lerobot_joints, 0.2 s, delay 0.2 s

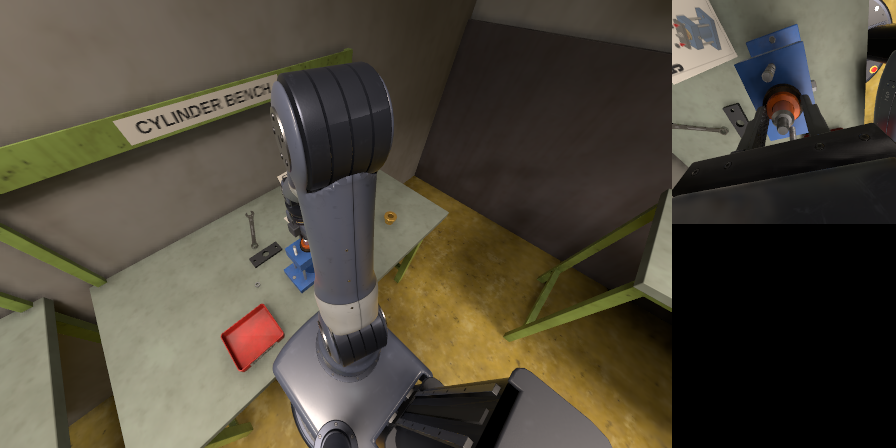R joints 19 19 116 0 45 -109, 351 -103 187, 0 0 -100, -100 1 0, 44. Torso joints 541. Base. Camera -4 102 780, 46 -42 -78, -68 -73 0
{"j1.pos": 19.4, "j2.pos": 19.3, "j3.pos": 115.8, "j4.pos": -0.2, "j5.pos": 44.8, "j6.pos": -108.6, "grip.pos": 40, "t1.pos": 541.1, "forward.pos": 0.0, "left.pos": 0.0, "turn_left.pos": 0.0}

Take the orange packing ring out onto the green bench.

{"j1.pos": 19.4, "j2.pos": 18.2, "j3.pos": 115.7, "j4.pos": -0.2, "j5.pos": 46.0, "j6.pos": -108.6, "grip.pos": 33, "t1.pos": 541.2, "forward.pos": 0.0, "left.pos": -0.1, "turn_left.pos": 0.0}
